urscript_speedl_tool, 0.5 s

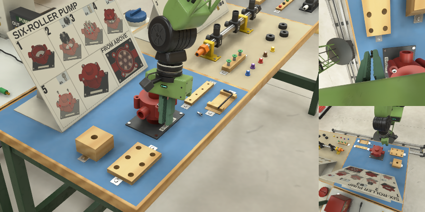R 22 725 912, -6 97 -25, -88 7 47, 9. Camera 795, 1 59 81, 100 -1 0

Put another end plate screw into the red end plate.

speedl(in_tool([-0.030, 0.099, -0.085, -0.01, -0.79, 0.24]), a=5)
rq_move(242)
